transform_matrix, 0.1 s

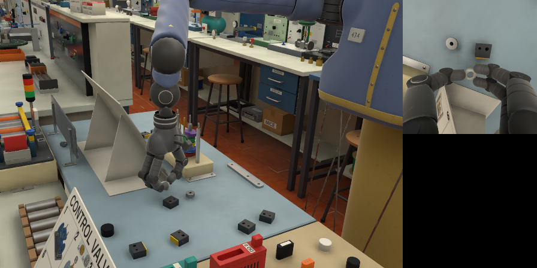R 810 -72 35, 0 0 -100, 93 36 0, 14, tips 0 -20 158, 15 16 160, -15 17 160. Base. Camera 1208 801 567, -47 -80 -37, -87 49 3
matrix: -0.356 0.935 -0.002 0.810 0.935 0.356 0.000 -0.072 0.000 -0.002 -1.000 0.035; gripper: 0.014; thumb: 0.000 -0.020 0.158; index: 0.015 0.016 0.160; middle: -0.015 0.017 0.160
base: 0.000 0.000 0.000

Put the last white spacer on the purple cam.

matrix: -0.571 0.821 -0.002 0.796 0.821 0.571 0.000 -0.072 0.001 -0.002 -1.000 0.067; gripper: 0.000; thumb: 0.000 -0.018 0.157; index: 0.015 0.014 0.159; middle: -0.015 0.014 0.159
